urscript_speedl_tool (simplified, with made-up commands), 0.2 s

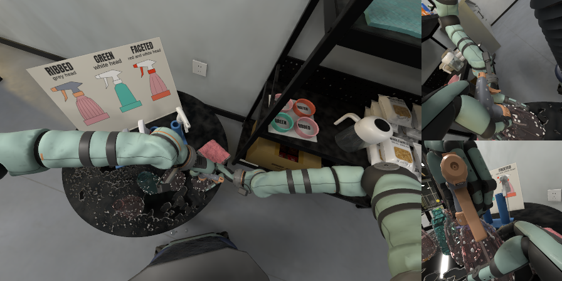R 32 570 119, -80 50 -35, -41 -2 91, 63, tips 18 2 106, 18 77 106, 3 79 105. L 26 490 118, 1 100 -2, -100 1 -3, 23, tips 24 -19 104, 13 -56 104, 3 -53 104. Base. Head -12 34. Camera 636, 9 90 44, 99 -10 0

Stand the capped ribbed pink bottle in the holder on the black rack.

right: speedl(in_tool([0.000, 0.000, 0.000, 0.00, 0.00, 0.00]), a=5)
right: rq_move(104)
right: set_thumb([0.000, 0.000, 0.000])
right: set_index([0.000, 0.000, 0.000])
right: set_middle([0.000, 0.000, 0.000])
left: speedl(in_tool([0.002, -0.001, 0.000, 0.00, -0.02, -0.50]), a=5)
left: rq_move(223)
left: set_thumb([0.058, 0.169, 0.065])
left: set_index([-0.011, -0.096, 0.034])
left: set_middle([-0.002, -0.036, 0.015])
set_base([0.000, 0.000, 0.00])
set_head([0.00, 0.00])
